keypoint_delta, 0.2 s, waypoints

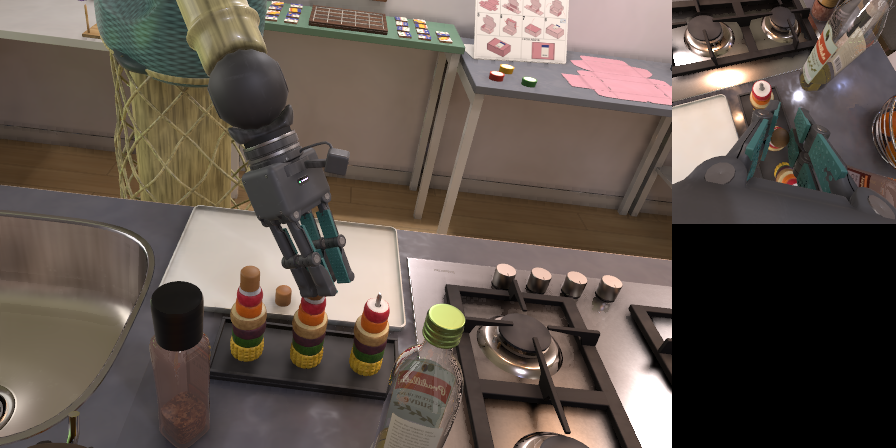R 34 434 524, 45 82 -34, -60 0 -80, 22. Base. Camera 592, 6 56 82, 99 -11 0

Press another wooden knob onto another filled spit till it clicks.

R500497500495501493505501506 B500500500
